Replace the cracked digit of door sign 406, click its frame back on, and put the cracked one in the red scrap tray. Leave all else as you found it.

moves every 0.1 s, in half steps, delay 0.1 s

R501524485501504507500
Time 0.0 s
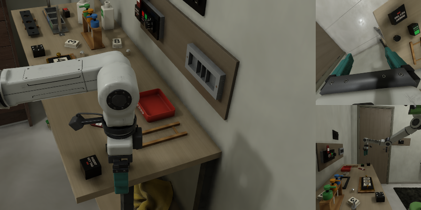C538 R484660386501600499494501600094e405609390

B503501500
B510505500
B518510500
B525513500
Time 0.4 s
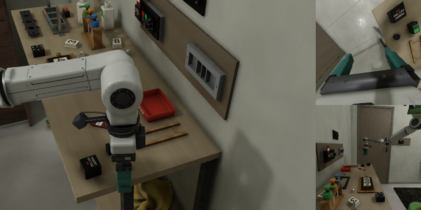C538 R489659390501600499491501600094e409609393

B529515500
B530515500
R499514497500502504500 B527513499
R498470533497496494500 B520509499
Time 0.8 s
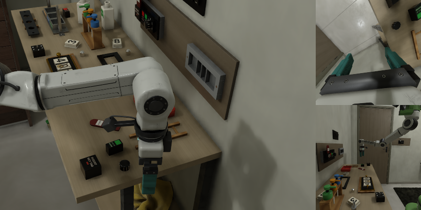C538 R502666392497600501493499600094e418610400

R487448545497494489500 B510508499
R485474510
R497494501
R501502510
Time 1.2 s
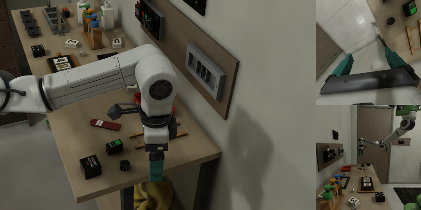C538 R504660399501600500491501600094e418615402

hold
hold
hold
hold
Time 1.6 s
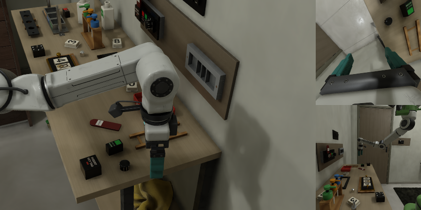C538 R504660399501600500491500600094e419615402

hold
hold
hold
R492500511500496500500
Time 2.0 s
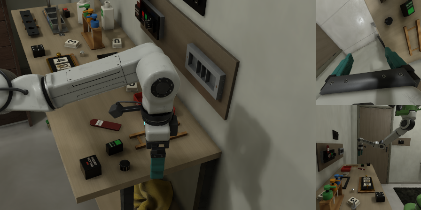C538 R504660399501600500491500600094e419615402

R482502529500488500500
R468506555500478500500
R454506575500470500500
R444508590500464500500
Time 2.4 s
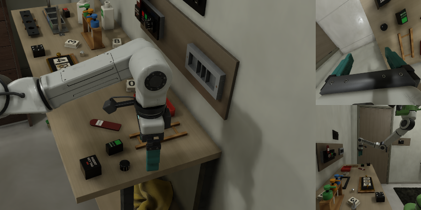C538 R499660407502600500480500598094e416619402

R441508595500462500500
R439510599499462502500e466540520
R438510601501460503500
R439508599501460503500e473530520
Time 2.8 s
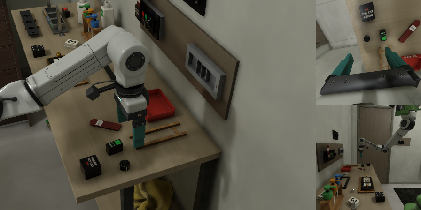C538 R487662427502600500454501589094e408629407

R441508600502460501500e478522511
R439508599500462500500e485512503
R439510599499462502500e489508503
R439510599499460502500e500502500
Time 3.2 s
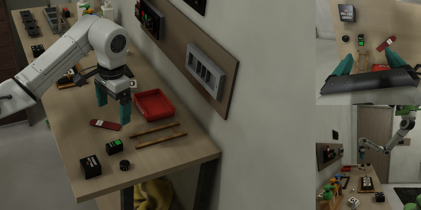C538 R472664451501600500428501569094e403635410

R441508600502460501500e513488489
R440508597502462501500e527472480
R439508599502462501500e541458484
R439508599501460503500e554450493
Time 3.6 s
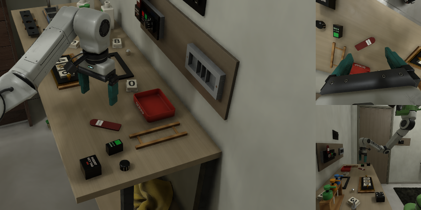C538 R461666469501600500413501549094e405632408

R441508600499460502500e564442503
R441508600500462500500e573434517
R439508599502462501500e564444537
R441508600502462501500e547470560
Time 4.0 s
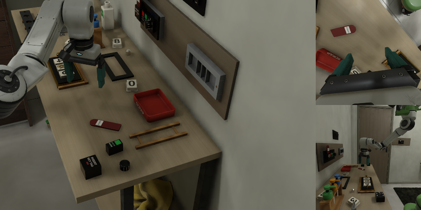C538 R448668490501600500402501522094e418620409

R441508600502460501500
R441508600500460500500
R441506600500462500500
R441508600500462500500
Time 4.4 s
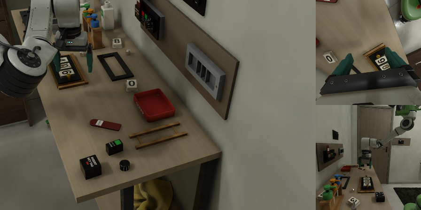C538 R433670514500600499401500490094e427617429

R442508598502462501500e514490592
R446508591502464501500e510486585
R453506577500468500500
R465504556501478498500
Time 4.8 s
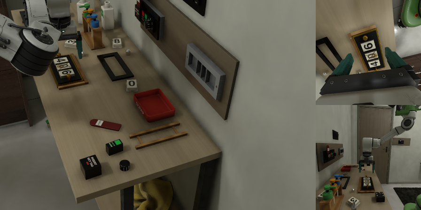C538 R423672531500600499406499467094e428615443

R478502536503486499500
R488500518502492501500
R492500510
hold
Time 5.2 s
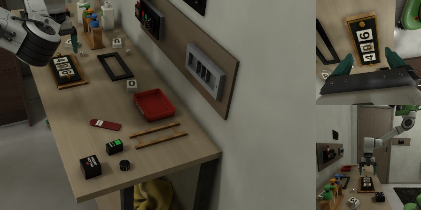C538 R418673538500600500410500457094e428614453

R499500502
hold
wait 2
R505514498
R508534498
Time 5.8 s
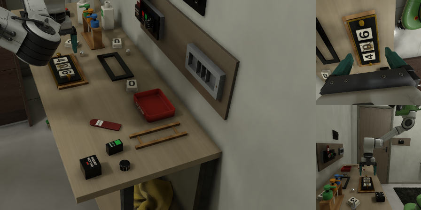C538 R419674538500600500409500458094e428614453

R506556497
R503566499
R501556498
R500536500
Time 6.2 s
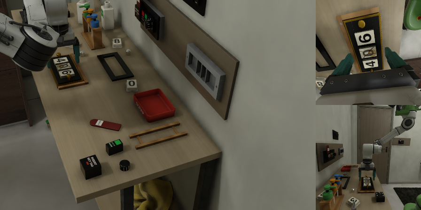C538 R420686538500600500409500458094e424619453

R500518500
R500508500
hold
R500500500
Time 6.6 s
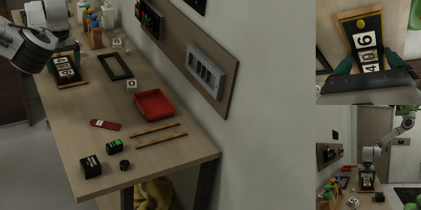C538 R420688538500600500409500458094e424620453

R500500500500500500460
R500500500500500500460
R500500500500500500460
hold
R500498500500500500460
R500498500501500498490
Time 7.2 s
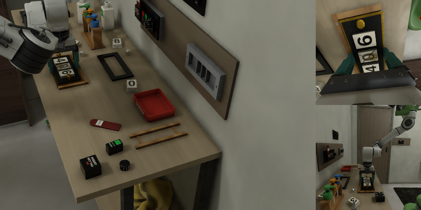C538 R420689538500600500409500458084e424620453

R500498500501500498490
R500490500500500500490e506490501
R500482500
hold
R498494499
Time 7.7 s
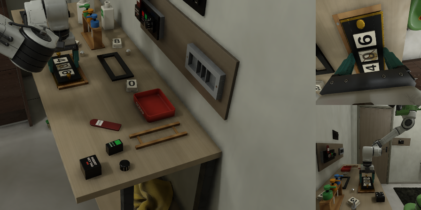C538 R420687538500600500409500458083e424618453

hold
hold
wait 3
R500488500
R500478496
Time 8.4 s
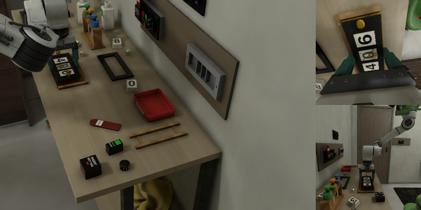C538 R420686538500600500409500458083e425618452

R504476480
R509480459500502500500
R515484431
R518490409500502500500e505500412
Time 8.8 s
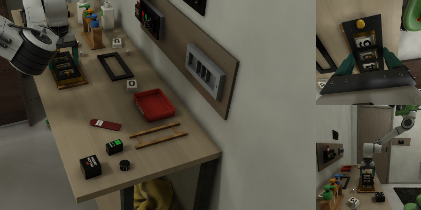C538 R421682532500600500409500458083e426618448

R521494400500504500500e502498401
R520496397e494496399
R521500395498502499500e487492399
R521504395498502499500e483488402
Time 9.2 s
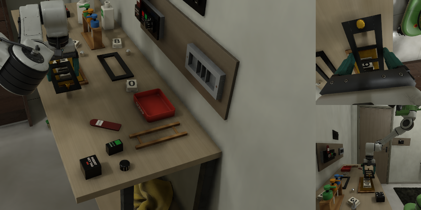C538 R425681511500600501408500460083e426618427

R520510397
R521516400499502502500
R518528417
R511538438500502500500
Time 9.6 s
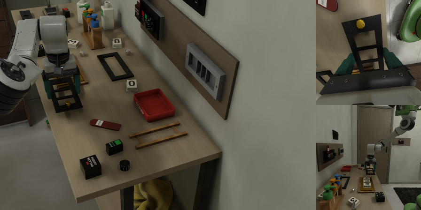C538 R430683489500600500408500461083e421615407

R506536464
R503528486
R501520498
R500510500
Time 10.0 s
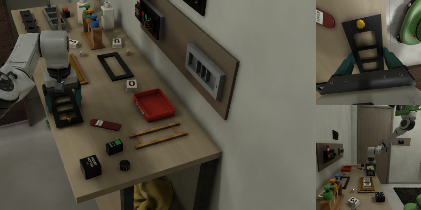C538 R431691483500600500407500462083e417616400

R500504500
hold
hold
R500500500500502500511
hold
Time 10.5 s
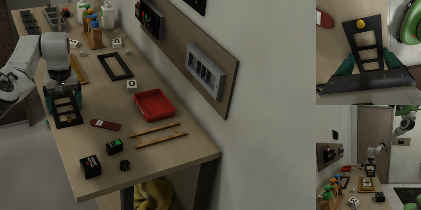C538 R431692483500600500407500462083e417617400

hold
hold
hold
hold
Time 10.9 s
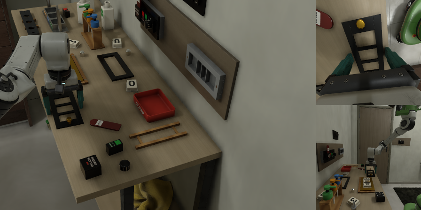C538 R431692483500600500407500463094e416617400

R500492500
R500482500
R499468511500498500472
R494454528
R488454555
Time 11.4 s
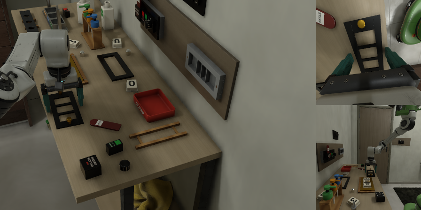C538 R431688483500600500407500462094e417616400

R484464580
R478478598500498500500
R478486602e528508599
R479494605500498500500e524504602
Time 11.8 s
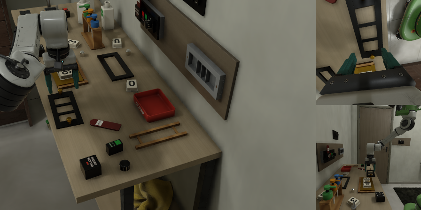C538 R428681499500600500408500462070e423617413

R479498605500498500500
R477502604501498498500
R479502600501498498500
R482504588
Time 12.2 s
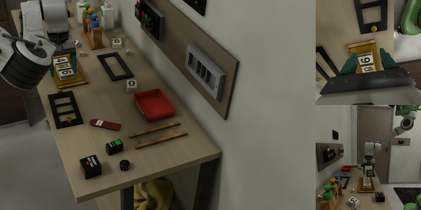C538 R423680521500600499408500460066e426618435

R485508569502498501500
R490508547
R496508528
R499506515
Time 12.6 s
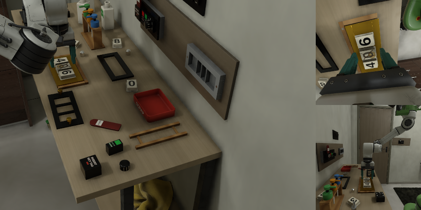C538 R420682537500600500409500459066e425618452

R499506506
hold
hold
hold
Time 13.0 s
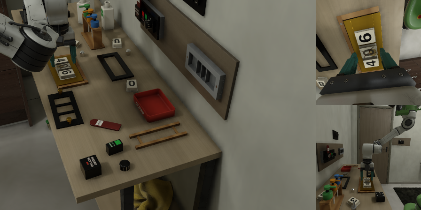C538 R420683538500600500409500459066e425618453

R498510499500498500500
R498520499e499502502
R498524499498498499500e499502502
R501518498
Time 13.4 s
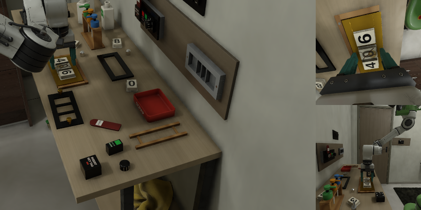C538 R420686538500600500409500458066e424619453

R498512499
R498506499
R500504500
hold
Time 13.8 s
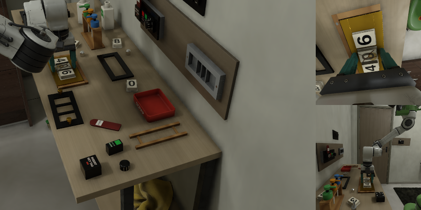C538 R420688538500600499409500458066e424619453

hold
R500498500500500500493
hold
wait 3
R500500500501500498493
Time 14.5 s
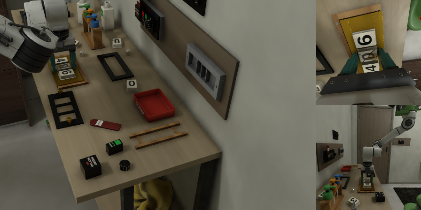C538 R420688538500600499409500458059e424619453

hold
R498500499500500500493
R500498500
hold
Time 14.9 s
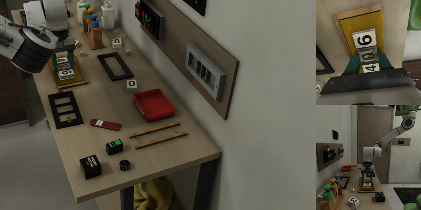C538 R420688538500600500409500458049e424620453

R500496500500500500493
R500486500
R501474498500498500500
R515466490500492500500
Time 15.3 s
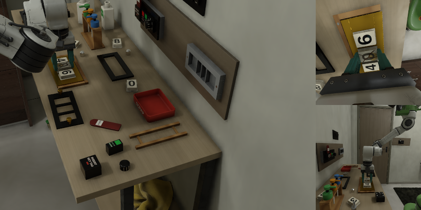C538 R420686538501600500409500458049e424619453

R533464477500484500500
R559472459500476500500
R577482446500472500500
R588492439499470502500e526464444
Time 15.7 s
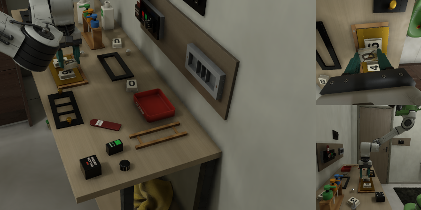C538 R431680530501600500417501444049e429613445

R589498437499470502500e523464449
R589506437500468500500e518468451
R585514441501468498500e512476457
R574528449500472500500
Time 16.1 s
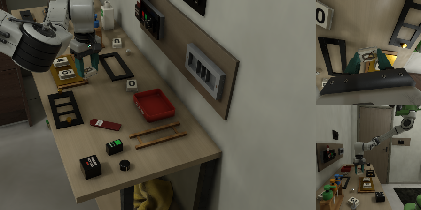C538 R447681519500600500430500428049e433608437

R558536461500478500500
R532538479500484500500
R511530492501490498500
R501520498
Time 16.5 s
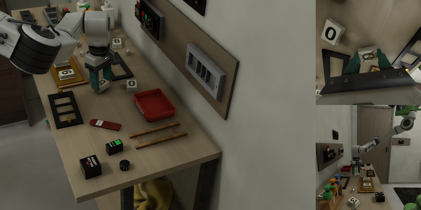C538 R458689512500600500442500418049e433607433

R500512500
hold
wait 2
R498500499500500500513
hold
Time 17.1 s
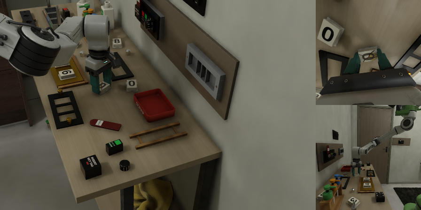C538 R458690512501600500442501418049e433608433

hold
hold
hold
hold
R500498500
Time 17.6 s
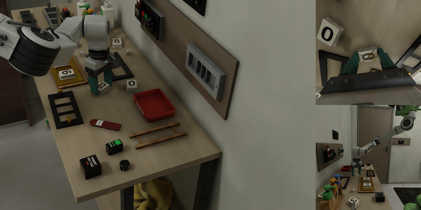C538 R458690512500600500442501418062e432608433

hold
R500490500
R500478500500498500500
R502458501498492499508
R506440501496480495500
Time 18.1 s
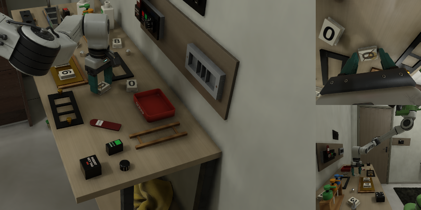C538 R458687512501600500443500418062e434606432

R517428502495468493500e525446500
R533424507495462493500e528436506
R553436511496460491500
R572460514498462492500
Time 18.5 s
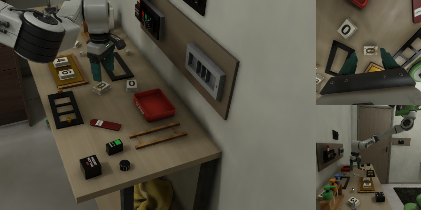C538 R463672513506600498464500407070e439595433

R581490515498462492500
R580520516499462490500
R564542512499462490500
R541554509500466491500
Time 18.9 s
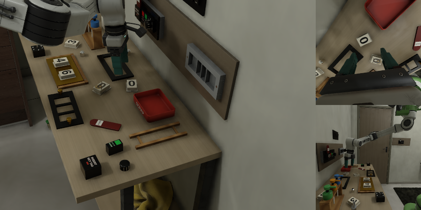C538 R479672516513599499491500400070e440593441

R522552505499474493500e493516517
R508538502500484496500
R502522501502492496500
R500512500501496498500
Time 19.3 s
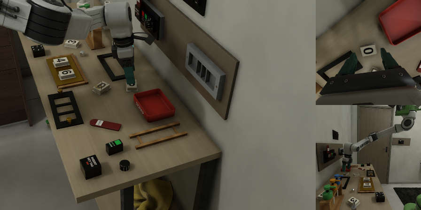C538 R483681517517599501507499400070e439595443

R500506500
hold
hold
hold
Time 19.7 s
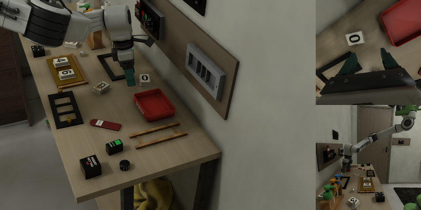C538 R484683517517598501509500400070e438596443

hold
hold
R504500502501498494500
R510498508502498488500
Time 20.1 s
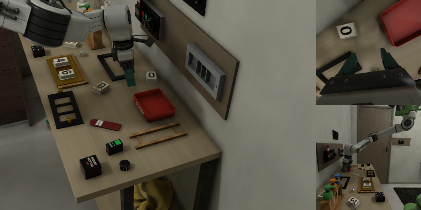C538 R484683517517598501509500400070e438596443

R521498516503498479500
R532496524503498470500
R540498531503498465500
R544500536505498466500
